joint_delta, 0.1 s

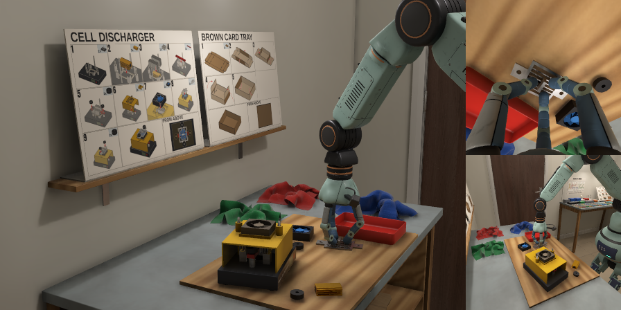R joints 22 35 100 6 37 -41, 451 -195 28, -1 0 -100, 97 24 0, 21, tips 0 -19 147, 15 10 146, -15 10 146. Torso joints 262. Base. Camera -24 1043 495, 52 -83 -20, -85 -53 -1

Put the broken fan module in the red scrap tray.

R496482501497516514505t500496500i505502501m495502501
